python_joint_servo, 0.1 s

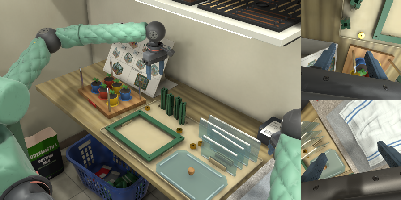R joints 113 80 -87 106 -80 93 -134, 679 -558 247, 31 14 -94, -27 -94 -23, 110. L joints 107 40 -93 92 104 -97 -36, 826 182 183, 0 0 -100, -100 -2 1, 63. Torso joints 492. Base. Camera -43 -835 920, 53 64 -55, 77 -64 0
right.servo_j([1.972, 1.405, -1.516, 1.856, -1.397, 1.622, -2.344])
right.gripper.move(0.110)
left.servo_j([1.872, 0.690, -1.617, 1.605, 1.810, -1.701, -0.627])
left.gripper.move(0.063)
torso.move(0.492)
base.move(0.000, 0.000, 0.000)

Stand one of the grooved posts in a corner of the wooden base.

left.servo_j([1.861, 0.651, -1.625, 1.576, 1.804, -1.685, -0.464])
